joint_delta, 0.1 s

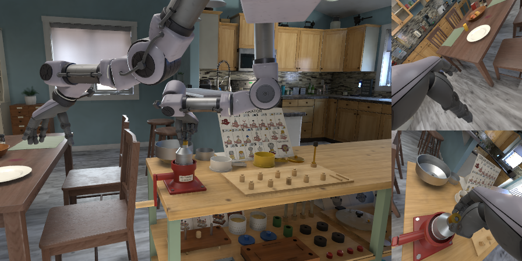R joints -11 -6 99 -42 -94 99, 310 -344 993, 1 1 -100, -18 -98 -1, 22, tips 15 28 124, 22 63 125, 5 65 125, -12 42 56, -28 41 51. L joints 34 -19 55 157 54 -167, 641 -27 1046, 0 0 -100, -100 0 0, 96, tips 15 12 123, 26 -105 124, 5 -106 125, -16 -106 122, -40 -102 103. Torso joints 712. Base. Camera 24 682 1241, 22 -96 -19, -97 -23 0

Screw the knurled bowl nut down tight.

R571516441557347694485t502515495i499492497m500492497r500499501l500499501 L500500501501501499500 B500500500
